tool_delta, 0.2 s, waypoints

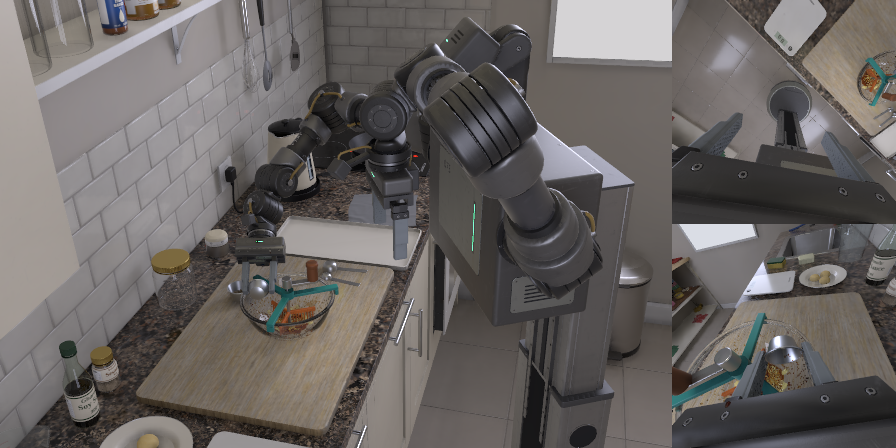R -220 938 1426, -3 51 -86, -100 0 3, 48. L 57 599 1056, 0 100 0, -21 0 98, 110. Base. Camera 1063, -2 48 88, 100 5 0

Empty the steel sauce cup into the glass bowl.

R501500501500499500491 L500500500 B500500500
